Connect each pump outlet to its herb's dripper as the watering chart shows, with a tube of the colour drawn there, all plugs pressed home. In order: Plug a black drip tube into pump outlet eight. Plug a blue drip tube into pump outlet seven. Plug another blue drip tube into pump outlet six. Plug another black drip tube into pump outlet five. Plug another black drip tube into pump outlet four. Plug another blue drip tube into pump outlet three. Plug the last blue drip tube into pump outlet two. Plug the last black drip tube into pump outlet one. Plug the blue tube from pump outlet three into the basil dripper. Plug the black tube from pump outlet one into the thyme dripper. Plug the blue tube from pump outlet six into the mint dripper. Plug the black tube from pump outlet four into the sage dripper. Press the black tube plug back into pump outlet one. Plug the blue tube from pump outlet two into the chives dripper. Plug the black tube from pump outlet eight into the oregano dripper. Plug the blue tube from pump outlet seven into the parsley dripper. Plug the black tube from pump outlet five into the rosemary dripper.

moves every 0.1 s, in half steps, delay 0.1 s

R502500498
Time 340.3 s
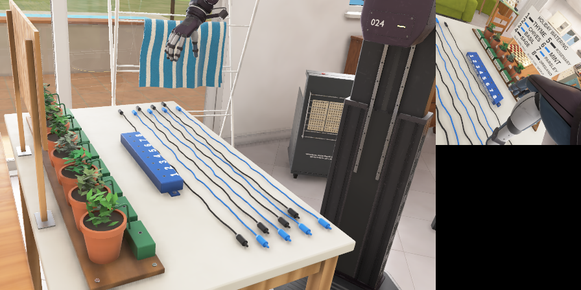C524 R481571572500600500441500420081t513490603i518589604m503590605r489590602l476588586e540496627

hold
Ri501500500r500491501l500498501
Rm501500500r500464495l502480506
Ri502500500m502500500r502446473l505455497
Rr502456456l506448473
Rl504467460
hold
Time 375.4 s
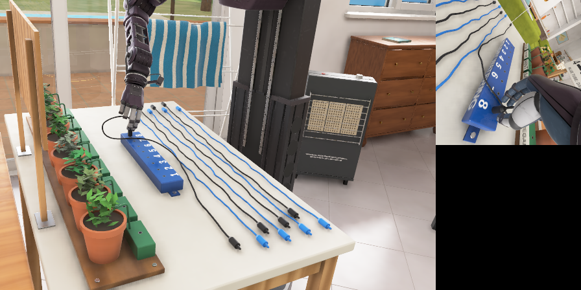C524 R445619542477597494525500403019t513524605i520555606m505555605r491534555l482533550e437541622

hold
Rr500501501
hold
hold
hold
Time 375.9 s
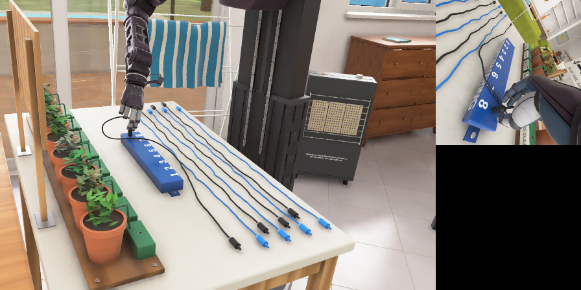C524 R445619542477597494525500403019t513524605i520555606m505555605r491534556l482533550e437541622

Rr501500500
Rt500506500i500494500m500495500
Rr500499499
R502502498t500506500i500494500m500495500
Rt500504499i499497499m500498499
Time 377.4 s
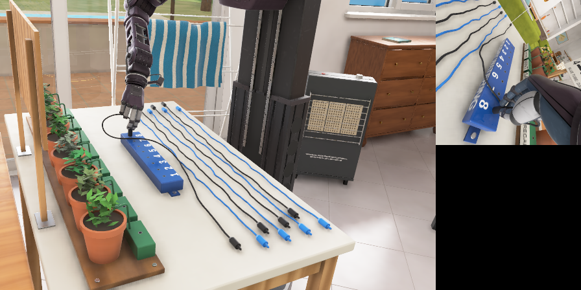C524 R446619542477597494525500403003t512533604i519547605m505549605r492534550l482533546e437541622

R502512504t502510496i499495498m500494497r500501498
R502512502t501509497m500494498
R502512500l500501499
R502512498t502513495i499494498m500493497r499501499
R500510498
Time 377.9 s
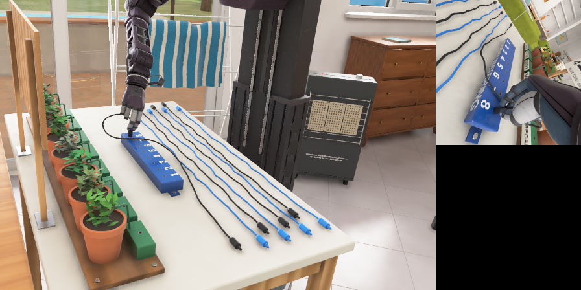C524 R446620542476597493525499403003t512532604i519546605m504549606r492535548l482534544e438542622

R500510500
R498510502t503512496r500500499
hold
hold
R500506500
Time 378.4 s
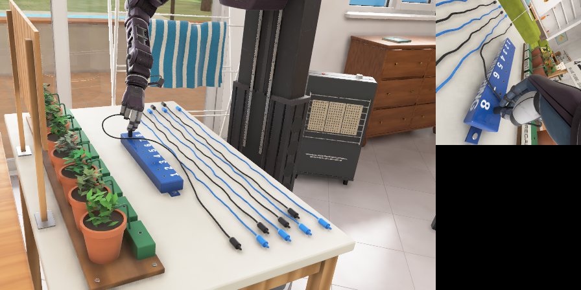C524 R446620542477597493525499403002t511533604i520546605m504549606r491536547l482535543e438542622

R502504500t503509497i499497499m500494497r500500501
R502500498t502500500i500502500m501499499r500498503l500500502
R504498500t501493500i500507500m501504499r500499504l501498504
R516490502t501491501i500508501m501505500r500498507l500499504
R530478506502498500500t501491501i500508501m500505500
R542462514502490500500t500495500i500504500m500503500l500500501
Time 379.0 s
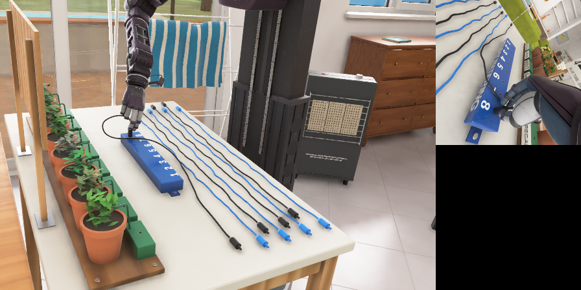C524 R448619542477597494525500403014t512526604i520553605m505553605r491534553l482533547e438542623

R544450520504480498500i500501500m500501500l500500501
R534442524506470498500l500500501
R518442526508464498500l500500501
R502456534510462498500t500501501l501500501
R494470540510460496500e458426498
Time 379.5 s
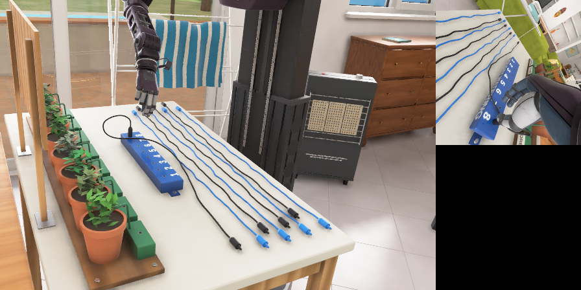C524 R455607547478597493543503410020t512523604i520555606m505555605r491533555l481533548e432533626

R490484542508460496500
R488492540508462496500l500500501
R488498538510462496500
R490502536510462496500
R488504534510462496500l500499501
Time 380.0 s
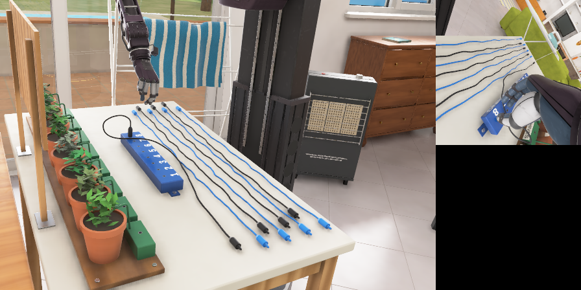C524 R453603559484599495573508432019t512524605i520555606m505555605r491533555l482533550e423516623

R488506534510462496500
R490506532510462496500
R492506532510462496500
R492506532510460496500
R492508532510460496500
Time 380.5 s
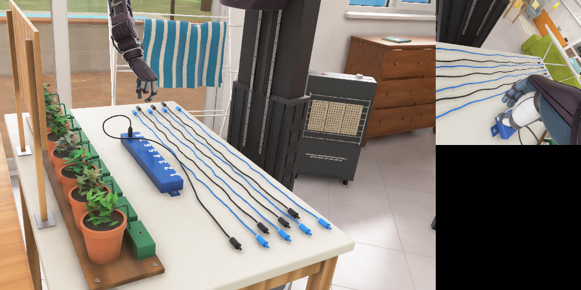C524 R450604567488599498591510460019t512524605i520555606m505555605r491533555l482532550e421512621

R492508532510462494500
R492508534510462494500
R492508534510462494500e496500484
R490508534510462494500
R488510536510462494500
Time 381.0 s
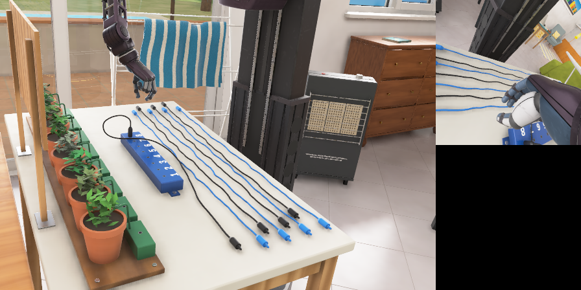C524 R448606575493600502599507490019t512524605i520555606m505555605r491533555l482532550e421513618

R488512540508462494500
R488516544508462494500
R486518548510462494500
R484526554510462494500
R482534558510464494500
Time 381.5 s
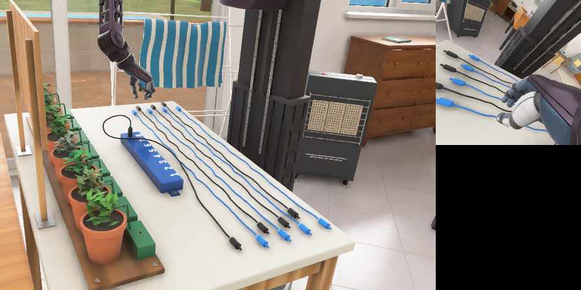C524 R445610586497600508597501523019t512524605i520555606m505555605r491533555l482532550e421515615

R482542556508468494500
R482544550506472496500
R486542538504480498500
R490534526502490500500
R494520512
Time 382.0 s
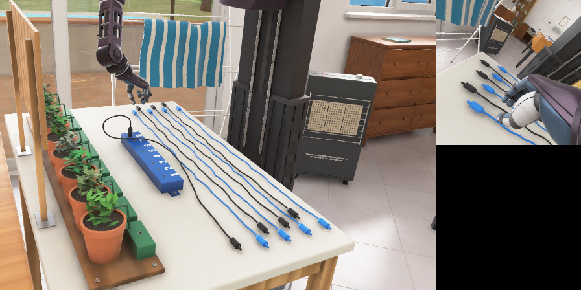C524 R440621600499599513587494548019t512524605i520555606m505555605r491533555l482532550e423523612

hold
R502500500
hold
hold
R496508510
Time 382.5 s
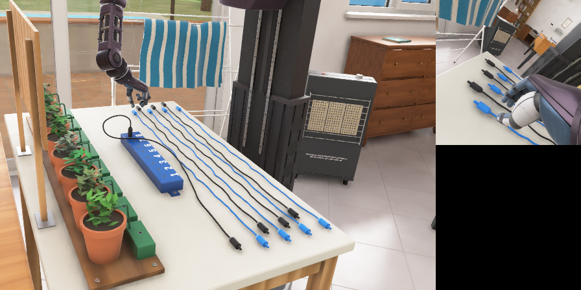C524 R439623601499599513587494549019t512524605i520555606m505555605r491533555l482532550e423523612

R488516522
R486526530502500500500
R486532530
R492534520
R496532508
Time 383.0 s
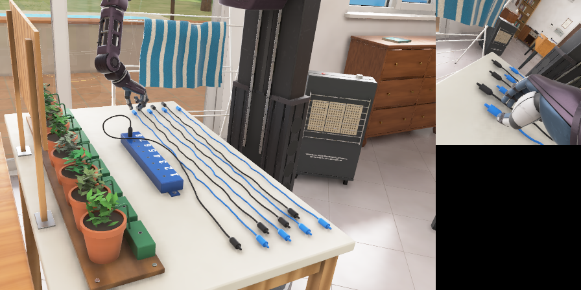C524 R437627607499599514587494549019t512524605i520555606m505555605r491533555l482532550e425526613

R500524500
R502516500
R502508500
R502508500500498500500t500499500
hold
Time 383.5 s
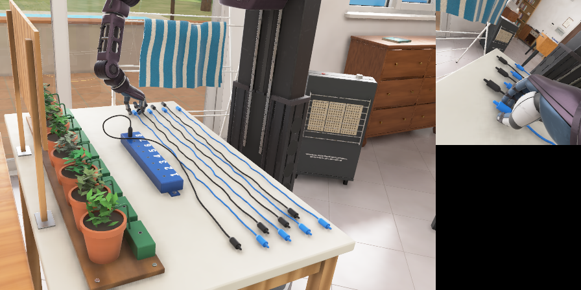C524 R436632608499599514587494549018t513525605i520555606m505555605r491533555l482532550e427530611

Rt500498500
R504506500
Rt500497500
hold
Rt500503501i500495500m500495500
Rt500503501
Rm500496500
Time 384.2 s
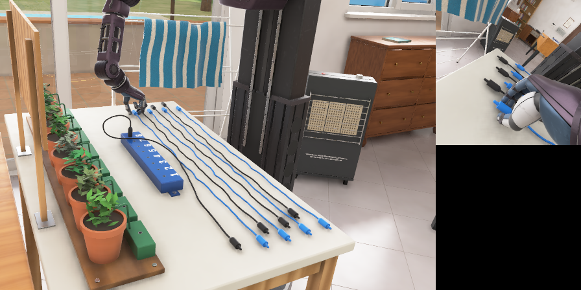C524 R436632607498599514587495549014t513525605i520552606m505552605r491533555l482532550e427530611

Rt500508498i500495499m500496499l501500499
Rt501518493i499490496m499492496r500501498l501500498
Rt502523491i498488496m499490495r500500497
Rt502519492i498491496m500492496l501500498
Rt502520493r500500498l501500498
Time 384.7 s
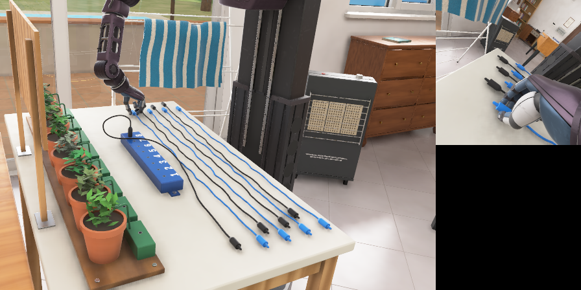C524 R435632607498599514587495549009t513528604i520549605m505549604r492534553l482533549e427530611

Rt502519493r500500498l501500498
Rt502518494i499491497r500500498l500500498
R504502502i499492497m499493497r500500498l500500498
R506496500t501517494r500500498l500500498
R506486500t501515495i499493498m499494498r500500498
R504472496t501511496i499495498m499496498r500501498l500501498
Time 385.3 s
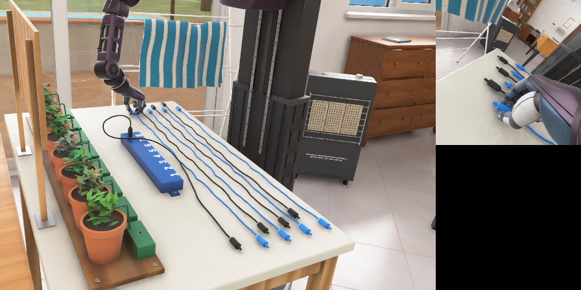C524 R436632608499599514587494549009t513528604i520549605m506549605r492533550l482533545e426530612

R504460494t501508498i499496499m499497499
R506454494t501507499i499496499
R506452494r500501499l500501500
R504454494t501508498l500501500
R504466494t501506498i500497499m500498499r500501500
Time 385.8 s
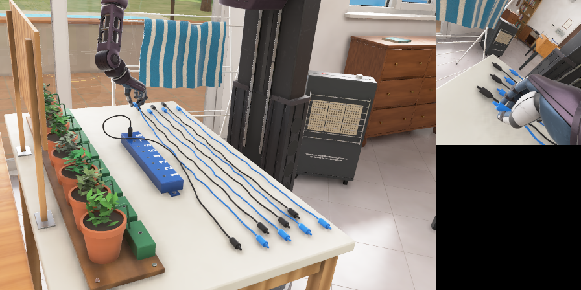C524 R437622607499599514587494549010t513527605i520549605m505550605r492535548l482534543e424521617

R502484496t500504498
R502494498t500504499i500498499r500500502l500500501
Rl500500502
Rt501507498i499497499
R502496498t501513496i499494498m500495498
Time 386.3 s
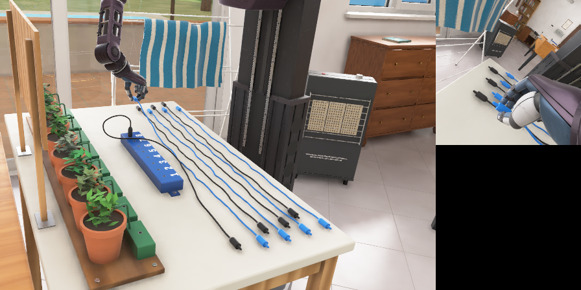C524 R437618606499599514587494549011t513526605i520549605m505550605r492535549l482534544e423520618

R504474494496502502500t502520492i498490496m500491496l501500500
R504444490492506504500t503526489i497487495m500488494r500501499l500500499
R508416484488508506500i497487495r500501498l500500498e498438554
R514398474484510506500t504527487i498485494m499487493
R524398458480514508500t504529485i498484493m498486492l500501499
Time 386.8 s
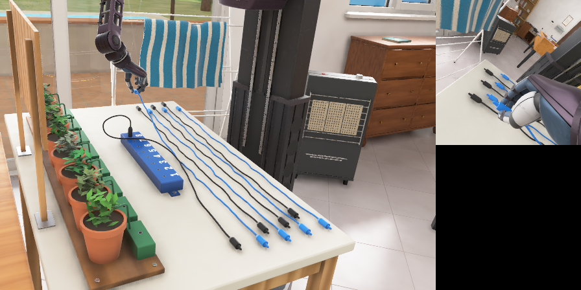C524 R437609604497600509588499547008t513529604i519549605m506549605r492536549l482534544e423513624

R530408442476516510500t504530485m498485492
R533430426474518512500t504528486r499501499
R531454418470520512500t503526488i498485494m502488494l500500499
R527476420468522512500i499485494m504490495
R523490428468522510500t501525489i499486494m503491496
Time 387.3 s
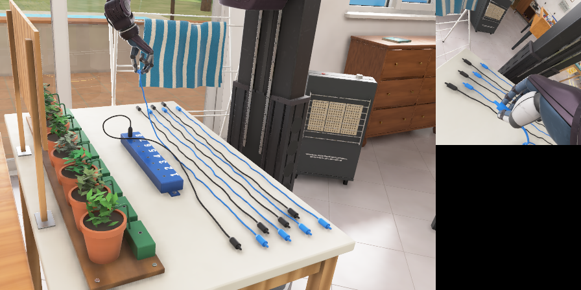C524 R444588587486598487594518530008t514528604i518550605m502547604r491537547l481535543e426503635

R521498436468522510500t500523490i499486495m501492496
R518502442466522510500t500520491i499488495m500492496
R514502448466522510500t499518493i500489496m501493497
R512502450466524510500t499516494i500490496m500493497
R510504454468524510500i499491497m500494497
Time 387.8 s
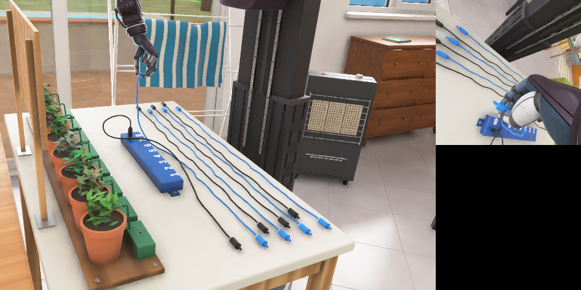C524 R447587572474591467595530508009t513528604i519549605m505549605r491537547l481535542e426504636

R510504456468524510500t500516494
R510504460468524510500i498493497
R508502462468524508500t502517494i498491497m499491496
R508504464470524508500t503520493i498490496m499489495
R508506466472524508500t504522491i498488496m499488494
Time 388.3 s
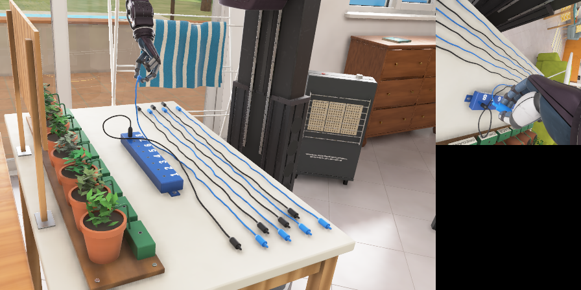C524 R448588561458576451591536479009t511528604i519549605m506550605r491537547l481535542e428508637

R508506466472524506500t504523490i499488495
R508508466470526506500t503522491i499489495
R508510464470528508500t503520492i498490496m499490495
R506512466470528508500
R506514466472528508500t503519493i498491497
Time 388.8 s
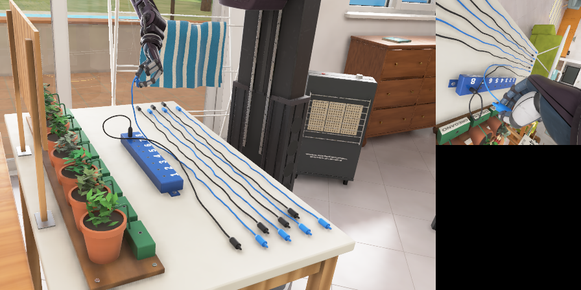C524 R449589552442561445581532451009t512528604i520548605m505550605r491537547l481535542e432520639

R506516466472530508500t503518493m500491495e538568496
R506520466472530508500i499490496e542570490
R506522466472532508500t502518493m500491496
R506524468474532508500
R506528468474532508500
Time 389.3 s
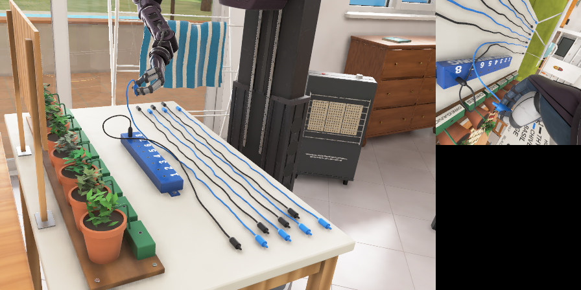C524 R450592544426544449563522426009t513528604i520549605m505549605r491537547l481535542e442537637

R506532470476530508500t502520492
R506536470476530508500
R506542470476532508500
R506546470478532508500
R506546474480528508500
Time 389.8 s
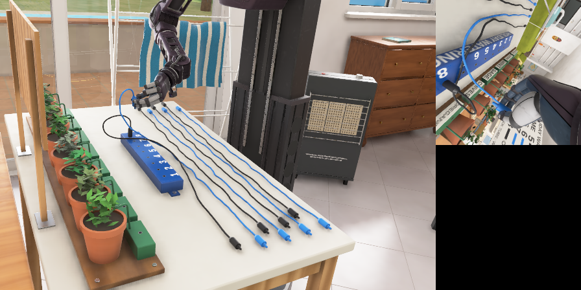C524 R450601537410528466537505407009t513528604i520549605m505550605r491537547l481535542e462558628

R506544478484522506500t503519493
R506542482492512504500
R504538486
R502524492500500500500
R502510496t502516494i499492497m499492496
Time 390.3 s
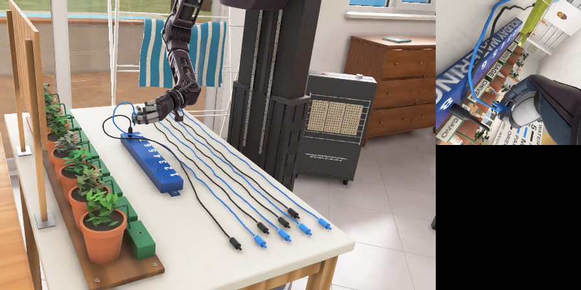C524 R451610533405521475525497403009t513528604i520549605m505550605r491537547l481535542e469564620

Rt502513496i499493498m499494497
hold
Rt502514495i498492497m500493497
hold
hold
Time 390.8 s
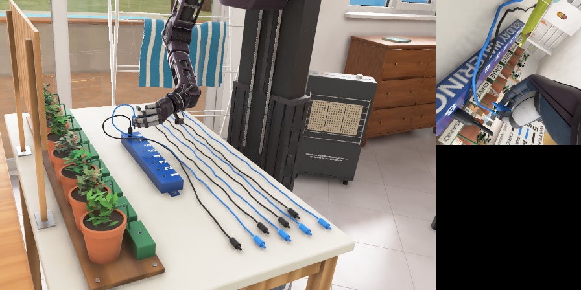C524 R451612532405521475525497403009t513528604i520549606m505549605r491537547l481535542e470564619

Rt502516495
Rt502517494
Ri499491496m499492496
hold
Ri499491497
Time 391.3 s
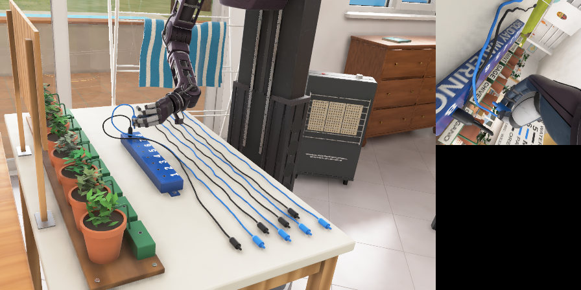C524 R451612532406521475525497403009t513528604i519549605m505549605r491537547l481535542e470564619

Rt502519493
Ri498490497m500491496
Ri498490496
Rm500492496
Rt501517493i498491496
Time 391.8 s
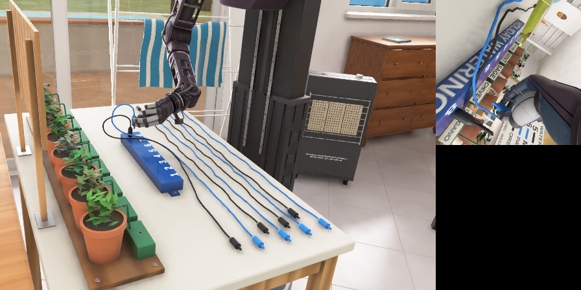C524 R451612532406521475525497403009t513528604i520549605m505549605r491537547l481535542e470564619

Rt501517494i498492497m500493497
hold
Rt502518493i499491496m500492496
hold
hold
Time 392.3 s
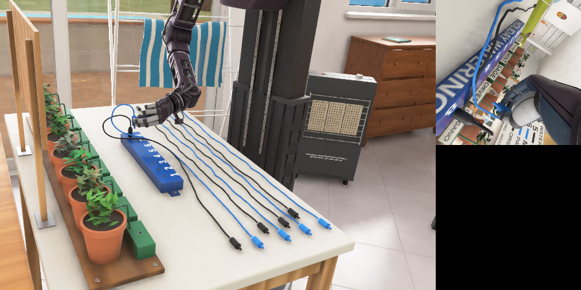C524 R451612532405521475525497403009t513528604i519549605m505549605r491537547l481535542e470564619

hold
Rt502520492i498490496m499491495
Rt502521492
Rm499490495
Rt503521491i498489496
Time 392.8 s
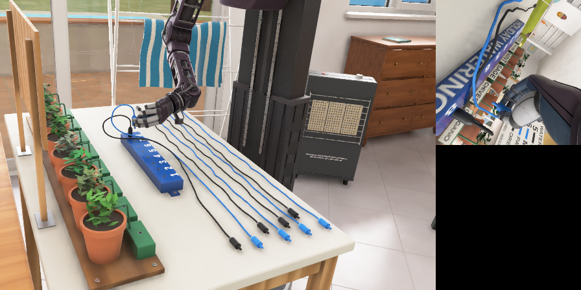C524 R451612532406521475525497403009t513528604i520549605m506549605r491537547l481535542e470564619

hold
Rt503521492
Rt502520492m499491496
hold
Rt502519493i497491496
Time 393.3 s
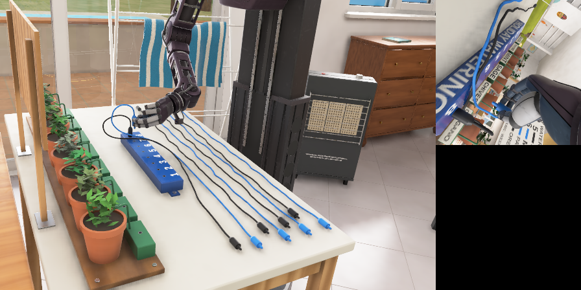C524 R451612532406521475525497403009t513528604i521548605m506549605r491537547l481535542e470564619

Rt502518493m499492496
Rt502517494i497491497
hold
Rt503519493i498490497m499491496
hold
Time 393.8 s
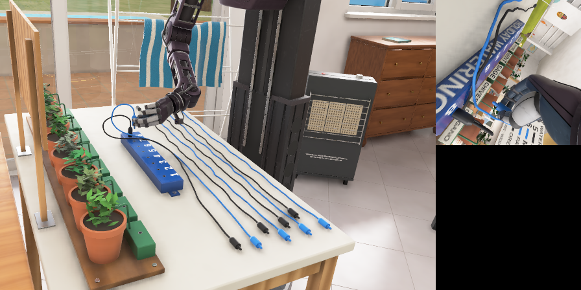C524 R451612532406521475525497403009t513528604i519549605m505549605r491537547l481535542e470564619

hold
R502510500502500502500t501518494i499490496m500492497
R502520500504500504500t501517494m500493497
R502528498t500516494
R502530498t500515495i499492497m499494497
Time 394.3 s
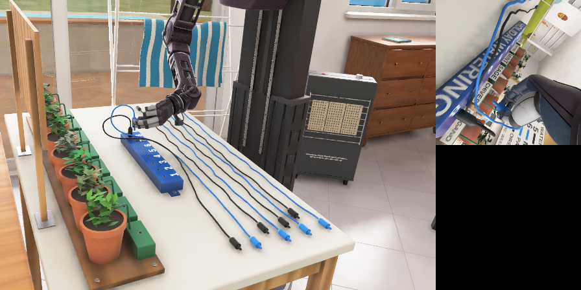C524 R451613533405520475525499403009t514528604i519549605m505549605r491537547l481535542e470564618

R502528498t500514495
R502524498
R502516498m500494497
R500510498
Rt501516495i499491497m500493497
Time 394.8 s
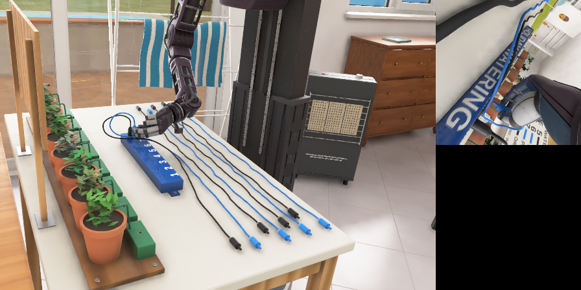C524 R451620532405520475525499403009t513528604i519549605m505549605r491537547l481535542e472566615

Rt501517494
hold
Rt501516494
hold
Rt501515495i499492497
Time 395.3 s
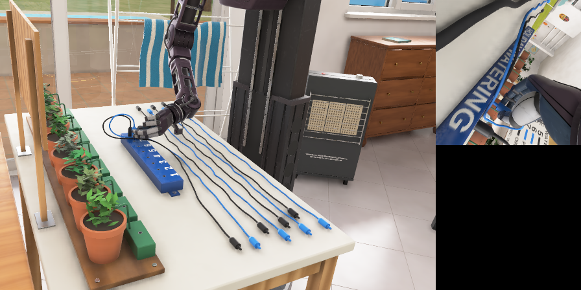C524 R451620532405520476525499403009t513528604i519549606m505549605r491537547l481535542e472566614

Rt500514495m500493497
hold
hold
R502502500502500500500
R500506500
